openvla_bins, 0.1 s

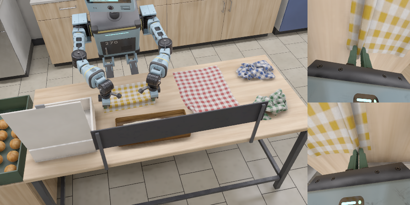R -317 24 1891, -16 57 81, 19 82 -54, 5. L -5 -28 1928, -1 54 84, -19 -83 53, 12. Base. Camera 1386, -3 -70 -71

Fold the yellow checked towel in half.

128 128 128 128 128 128 15 128 128 128 128 128 128 16 128 128 128
